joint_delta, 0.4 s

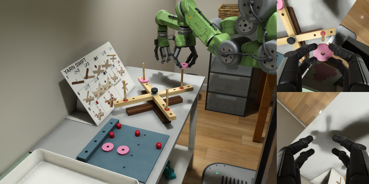R joints 16 8 54 40 45 -126 -107, 556 -333 110, 0 0 -100, -72 70 0, 45, tips 19 -30 147, 18 30 147, -18 30 146, -18 -30 146. L joints -40 -32 96 53 69 -159 137, 363 -39 225, 0 0 -100, -89 -47 0, 25, tips 19 20 146, 18 -21 146, -18 -21 146, -18 22 146. Torso joints 750. Base. Camera 143 1050 703, 34 -80 -49, -93 -36 -5

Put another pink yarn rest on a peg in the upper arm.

R500499501500500500500501i500500500m500500500r500499500 L488575428484466538479485t499493497i500510497m500510497r500489497 B500500500
